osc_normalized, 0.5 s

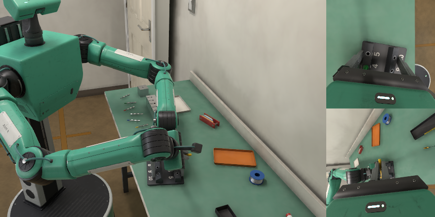R 790 -136 214, 11 74 -67, 44 -64 -63, 7. L 691 -49 24, 18 -30 -94, -86 -51 0, 100. Camera 1077 -870 857, -38 77 -51, 89 45 1

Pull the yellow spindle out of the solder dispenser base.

[0.039, -0.054, -0.029, -0.012, 0.060, -0.077, 1.00, 0.000, -0.002, 0.003, 0.000, 0.000, 0.000, -1.00]
